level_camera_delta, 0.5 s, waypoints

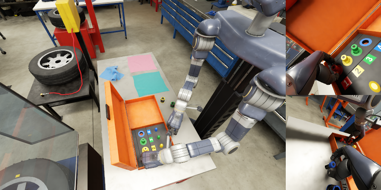R 194 772 352, 0 100 0, -43 0 -91, 33, tips 15 23 124, 24 71 125, 6 71 126, -10 40 66, -21 39 60. L 20 769 175, -8 100 2, 100 8 0, 25, tips 15 -26 125, 24 -68 126, 7 -64 125, -10 -42 57, -22 -41 52. Base. Camera 817, -1 77 63, 100 1 0

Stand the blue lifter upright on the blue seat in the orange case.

R500505500500500500500t500500500i500500500m500500500r500500500l500500500 L500500500500500500508t500503500i500497499m500493500r500502507l500502507
